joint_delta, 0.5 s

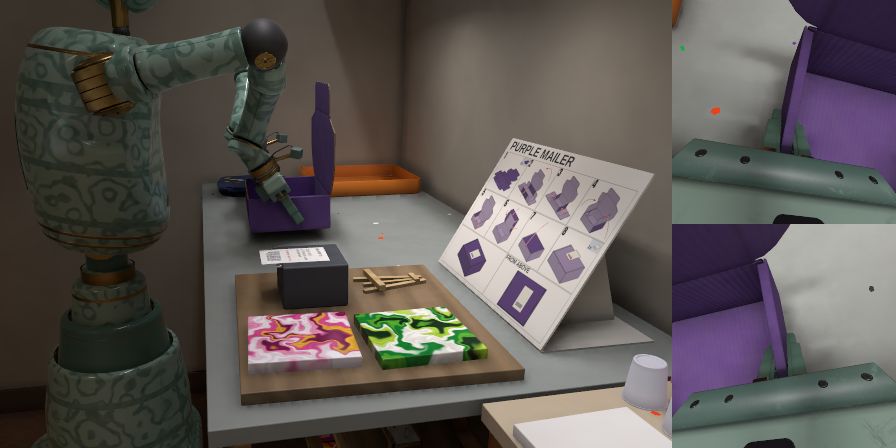R joints 117 16 -139 125 -157 71 -70, 456 -115 880, 53 -2 -85, -2 -100 1, 9. L joints 114 23 -137 127 -161 73 -78, 454 135 879, 54 0 -84, -2 -100 -1, 10. Torso joints 311. Base. Camera 267 -1488 1237, 19 95 -26, 98 -20 1

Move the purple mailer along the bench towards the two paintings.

R501502502504497496500497 L500489501496506511500498 B475423502
